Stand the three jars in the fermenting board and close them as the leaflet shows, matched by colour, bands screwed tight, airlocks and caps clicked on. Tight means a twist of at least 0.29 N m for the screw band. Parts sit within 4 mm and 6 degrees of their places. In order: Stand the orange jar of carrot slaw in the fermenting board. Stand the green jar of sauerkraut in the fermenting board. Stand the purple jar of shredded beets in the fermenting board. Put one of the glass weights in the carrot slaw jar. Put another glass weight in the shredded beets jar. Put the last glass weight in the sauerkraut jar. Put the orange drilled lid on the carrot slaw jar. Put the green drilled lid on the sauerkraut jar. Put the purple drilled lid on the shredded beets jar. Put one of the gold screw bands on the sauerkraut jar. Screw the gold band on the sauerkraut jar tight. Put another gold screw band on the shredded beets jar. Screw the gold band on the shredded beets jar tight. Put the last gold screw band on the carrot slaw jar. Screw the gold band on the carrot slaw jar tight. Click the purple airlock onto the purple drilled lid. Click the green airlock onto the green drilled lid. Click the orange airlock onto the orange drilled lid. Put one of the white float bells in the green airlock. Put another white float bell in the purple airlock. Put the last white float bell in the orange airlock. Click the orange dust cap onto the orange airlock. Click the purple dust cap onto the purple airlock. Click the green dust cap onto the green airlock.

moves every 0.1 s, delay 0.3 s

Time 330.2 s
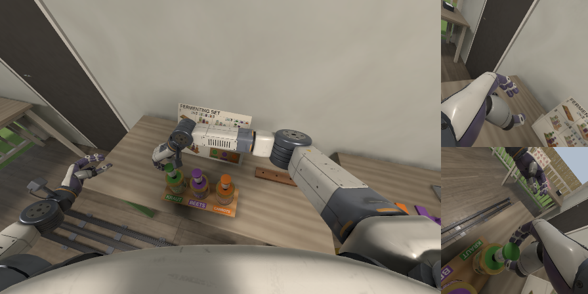C552 R447636330498600502400498497035t514520624i523569625m506570625r490543556l478542551e551586314 L387624329557534574579500439045t515483625i523423625m506424625r490460566l478461560e375584201 E500552

R500499500t502519496i499491498m500490497
R500501500t501507499i499497499m500497499
R500502499t500499500i500501500m500501500
Rt500497500i500503500m500503500
Rt500495500i500505500m500505500
Rt501490499i500514499m500513499r500498503l501498504
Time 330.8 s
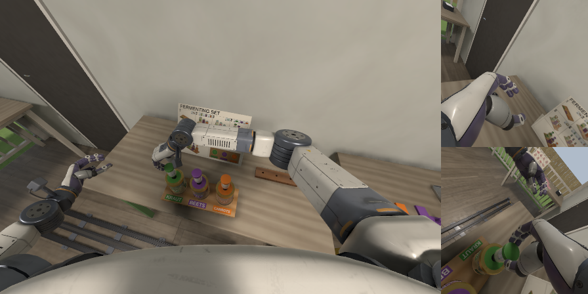C552 R447636330498600502400498497036t514519625i524569625m506570626r490543556l478542551e551586314 L387624329557534574579500439045t515483625i523423625m506424625r490460566l478461560e375584201 E500552

Rt501493500i500511500m500510500r500499503l500499503
Rt501497500r500498507l501498506
R501499500t500501500m500501500r500500504
R504491499r500500504l500500503
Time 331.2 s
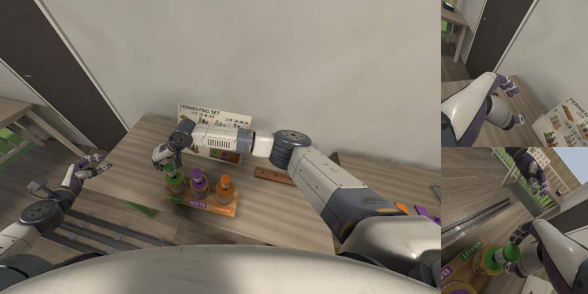C552 R446637330498600502400498497056t515510624i524581625m506582625r490542559l478540553e551586314 L387624330557534574579500439045t515483625i523423625m506424625r490460566l478461560e375584201 E500552

R509483498r500500502l500500502
R521477495r500500502
R532476492e534486506
R542476490r500499501l501500501e543486504
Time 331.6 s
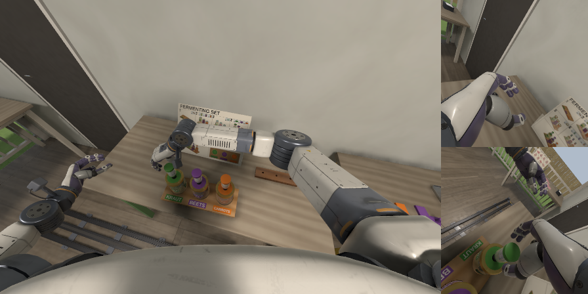C552 R448633330498600502400498497057t515511624i524583625m506583625r490541564l478540558e553585315 L387624330557534574579500439045t515483625i523423625m506424625r490460566l478461560e375584201 E500552

R545478488r500499501
R547480487
R547481487r500500501
R546482488
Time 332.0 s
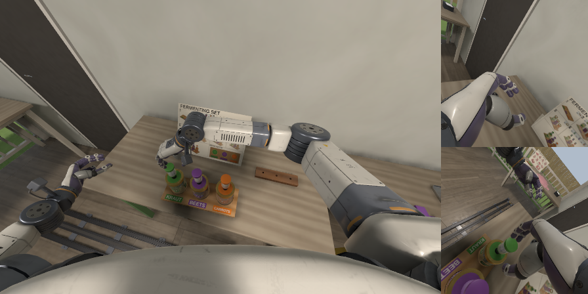C552 R460625327498600502400498497057t515511624i524583625m506583625r490541565l479539559e569580316 L387624329557534574579500439045t515483625i523423625m506424625r490460566l478461560e375584201 E500552

R543483488
R535486490
R527490493
R515495497
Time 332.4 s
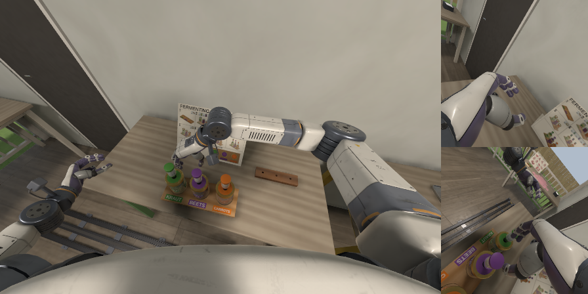C552 R478618322498600503400498497057t515511624i524583625m506583625r490540566l479539559e586577312 L387624330557534574579500439045t515483625i523423625m506424625r490460566l478461560e375584201 E500552

R505498499
hold
hold
hold
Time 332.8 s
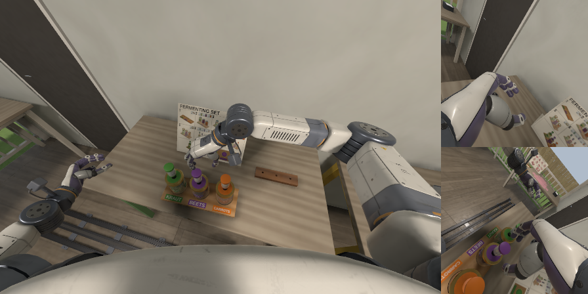C552 R488614319498600502400498497057t515511624i524583625m506583625r490540566l479539559e593575310 L387624330557534575579500439045t515483625i523423625m506424625r490460566l478461560e374584201 E500552

hold
hold
hold
hold
